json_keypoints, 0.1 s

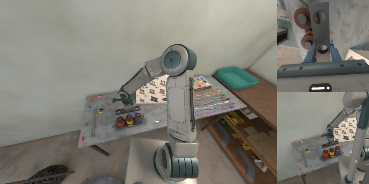R 375 280 156, 0 0 -100, 94 33 0, 38. Base. Head 6 49. Camera 2 159 811, 66 7 -75, 10 -99 0
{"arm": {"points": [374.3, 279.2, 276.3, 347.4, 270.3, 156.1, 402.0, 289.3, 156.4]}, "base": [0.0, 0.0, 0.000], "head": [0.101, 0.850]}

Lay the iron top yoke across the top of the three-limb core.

{"arm": {"points": [366.6, 276.6, 277.1, 345.2, 269.6, 157.0, 388.8, 284.7, 157.2]}, "head": [0.103, 0.851]}
